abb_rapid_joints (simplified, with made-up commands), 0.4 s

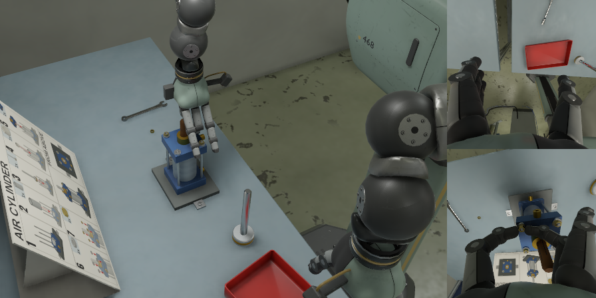R joints 111 39 -115 113 -74 11 76, 489 -195 156, 0 0 -100, 7 100 0, 9, tips 0 -14 129, 23 95 136, 0 13 131, -23 100 132. L joints -33 139 32 90 -78 39 -148, 536 401 341, 0 0 -100, 0 -100 0, 126, tips 0 76 145, 23 -74 147, 0 -74 147, -23 -74 147. Torso joints 812. Base. Camera 866 606 996, -35 -60 -72, -88 47 4
T_ROB_R: MoveAbsJ [111.2,38.9,-114.7,112.8,-73.5,10.7,76.0], v10, fine, tool0;
T_ROB_R: g_MoveTo 8.6;
T_ROB_R: Set_thumb [0.0,-13.8,129.2];
T_ROB_R: Set_index [23.0,95.0,135.7];
T_ROB_R: Set_middle [0.0,12.5,131.1];
T_ROB_R: Set_ring [-23.0,100.1,131.5];
T_ROB_L: MoveAbsJ [-32.8,138.9,32.2,90.2,-77.5,39.3,-147.9], v10, fine, tool0;
T_ROB_L: g_MoveTo 126.1;
T_ROB_L: Set_thumb [0.0,75.7,144.9];
T_ROB_L: Set_index [23.0,-74.1,146.5];
T_ROB_L: Set_middle [0.0,-74.1,146.5];
T_ROB_L: Set_ring [-23.0,-74.1,146.5];
Set_torso [812.3];
Set_base [0.0,0.0,0.0];

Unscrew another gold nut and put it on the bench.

T_ROB_R: MoveAbsJ [111.2,38.9,-114.7,112.8,-73.5,10.7,75.7], v10, fine, tool0;
T_ROB_R: g_MoveTo 0.9;
T_ROB_R: Set_thumb [0.0,-9.7,128.7];
T_ROB_R: Set_index [23.0,102.8,129.3];
T_ROB_R: Set_middle [0.0,7.3,130.1];
T_ROB_R: Set_ring [-23.0,102.0,129.6];
Set_base [0.0,0.1,0.0];
